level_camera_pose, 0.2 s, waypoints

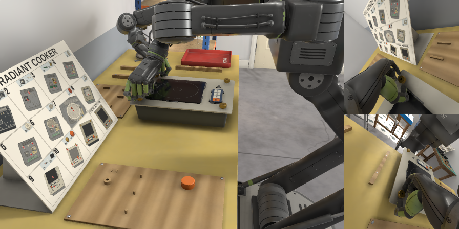R -64 438 1121, 0 100 0, 93 0 -37, 20, tips 17 22 106, 17 72 108, 6 44 74, -10 40 66, -21 39 59. L -104 438 917, 0 100 -1, 67 1 75, 20, tips 17 -23 107, 17 -72 107, 7 -43 74, -10 -40 66, -22 -39 59. Base. Camera 506, 0 47 88, 100 0 0
R484610530500600500593500463020t500500500i500500500m500500500r500500500l500500500 L474609479500600499567501575020t500500500i500500500m500500500r500500500l500500500 B500500500

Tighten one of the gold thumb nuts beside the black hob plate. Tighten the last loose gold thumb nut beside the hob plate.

R484610530499600501593501463019t501502500i500498500r500500499 L474610479500600499567501574019t500498500i500503500l500500501
